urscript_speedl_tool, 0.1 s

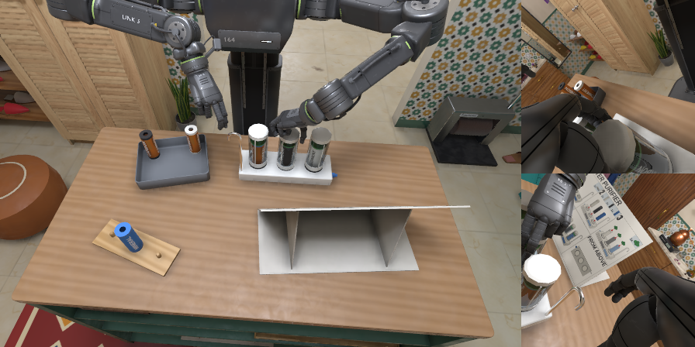R -109 527 574, 0 100 0, 52 0 -86, 70, tips 13 -2 105, 20 80 106, 6 80 106, -8 34 55, -18 33 50. L 91 608 583, 1 100 0, 89 -1 -46, 63, tips 14 -1 105, 20 -77 105, 5 -77 105, -9 -35 49, -18 -34 44. Base. Camera 775, 1 80 59, 100 -2 0

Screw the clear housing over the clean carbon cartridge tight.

speedl(in_tool([0.000, 0.000, 0.000, 0.00, 0.00, 0.00]), a=5) # right
rq_move(33) # right
set_thumb([0.000, 0.000, 0.000]) # right
set_index([0.000, 0.000, 0.000]) # right
set_middle([0.000, 0.000, 0.000]) # right
set_ring([0.000, 0.000, 0.000]) # right
set_little([0.000, 0.000, 0.000]) # right
speedl(in_tool([0.004, 0.002, 0.004, -0.01, 0.01, -1.81]), a=5) # left
rq_move(57) # left
set_thumb([-0.004, -0.016, 0.000]) # left
set_index([0.000, 0.000, 0.000]) # left
set_middle([0.000, 0.000, 0.000]) # left
set_ring([0.000, 0.000, 0.017]) # left
set_little([0.002, 0.007, 0.014]) # left
set_base([0.000, 0.000, 0.00])
